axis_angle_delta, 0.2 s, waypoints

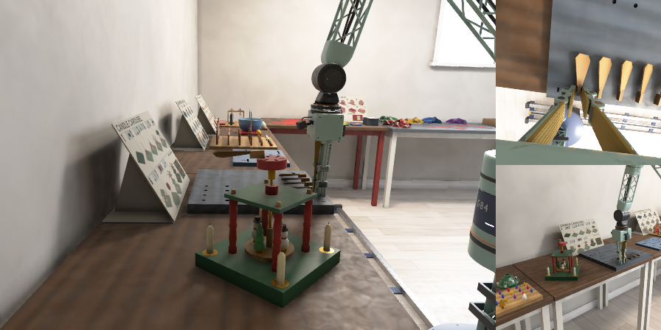R 646 -62 56, 0 -3 -100, 2 -100 3, 17. Camera 917 1035 381, -4 -97 -22, -100 3 3

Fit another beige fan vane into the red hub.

position: 0.0 0.0 0.0; gripper: 0.0
